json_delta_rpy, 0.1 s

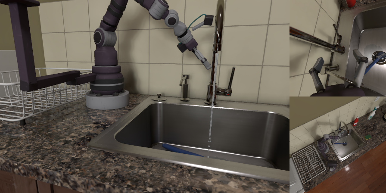R 355 45 1080, 52 51 -69, 39 -86 -34, 76. Camera 372 -651 1115, -31 92 -23, 95 32 0

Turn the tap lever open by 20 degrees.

{"arm": {"position": {"x": -2.1, "y": -1.2, "z": -0.9}}}
